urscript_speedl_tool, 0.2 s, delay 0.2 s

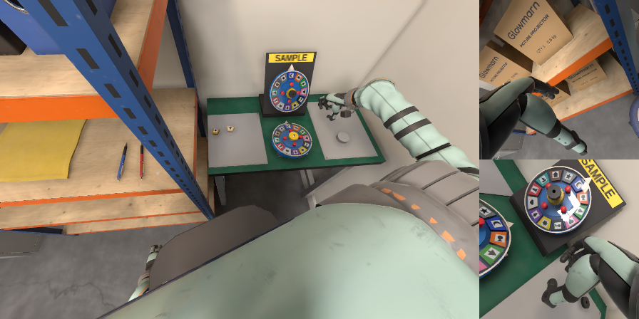R 348 513 465, -1 100 0, -40 0 92, 21, tips 14 16 91, 14 63 92, 5 36 62. L -281 822 -45, 0 100 0, 42 0 -91, 81, tips 13 10 103, 18 -89 104, 3 -90 105. Base. Camera 903, 4 89 45, 100 -4 0

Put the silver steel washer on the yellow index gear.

speedl(in_tool([-0.172, 0.171, 0.035, 0.00, 0.00, 0.92]), a=5) # right
rq_move(196) # right
set_thumb([0.000, 0.000, 0.000]) # right
set_index([0.000, 0.000, 0.000]) # right
set_middle([0.000, 0.003, 0.007]) # right
speedl(in_tool([0.000, 0.000, 0.000, 0.00, 0.00, 0.00]), a=5) # left
rq_move(0) # left
set_thumb([0.000, 0.000, 0.000]) # left
set_index([0.000, 0.000, 0.000]) # left
set_middle([0.000, 0.000, 0.000]) # left
set_base([0.000, 0.000, 0.00])
